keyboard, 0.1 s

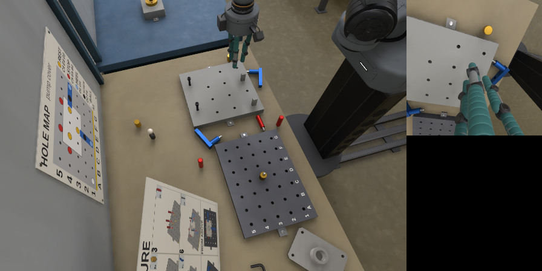R 93 640 651, -1 100 -1, 28 1 96, 32. Base. Camera 1606, -4 88 47, 100 4 0

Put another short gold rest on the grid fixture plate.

> a3 f5 w22 e7
